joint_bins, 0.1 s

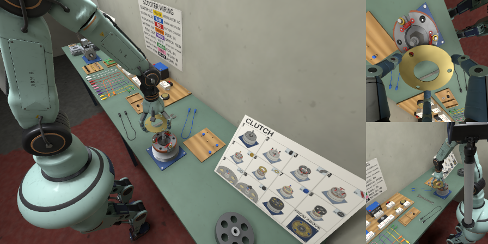R joints 6 8 132 3 33 -127, 333 -33 166, 0 2 -100, -47 88 1, 107, tips 0 -63 146, 53 31 147, -52 30 146. Torso joints 289. Base. Camera 109 -535 736, 41 55 -73, 79 -61 -2

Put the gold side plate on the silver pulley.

137 129 127 130 128 117 165 128 128 128 128 128 128 128 128 128 128 128 128 128
